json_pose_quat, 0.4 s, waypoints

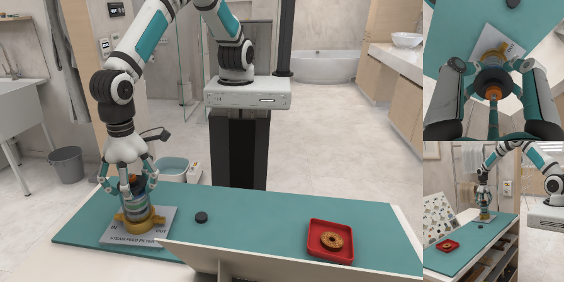R 634 -179 149, 0 0 -100, 95 -31 0, 68, tips 0 -41 147, 39 -12 146, 25 34 147, -25 34 146, -40 -13 146. Base. Camera 1131 152 553, -86 -21 -46, -22 98 -4
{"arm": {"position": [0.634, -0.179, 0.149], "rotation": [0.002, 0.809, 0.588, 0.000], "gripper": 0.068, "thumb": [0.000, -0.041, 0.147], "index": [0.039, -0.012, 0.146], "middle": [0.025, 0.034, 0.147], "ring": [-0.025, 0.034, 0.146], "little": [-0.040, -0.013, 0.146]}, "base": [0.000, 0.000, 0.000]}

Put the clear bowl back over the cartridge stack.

{"arm": {"position": [0.634, -0.179, 0.151], "rotation": [0.002, 0.805, 0.593, -0.001], "gripper": 0.071, "thumb": [0.000, -0.043, 0.147], "index": [0.041, -0.014, 0.146], "middle": [0.026, 0.035, 0.147], "ring": [-0.026, 0.036, 0.147], "little": [-0.041, -0.013, 0.146]}}
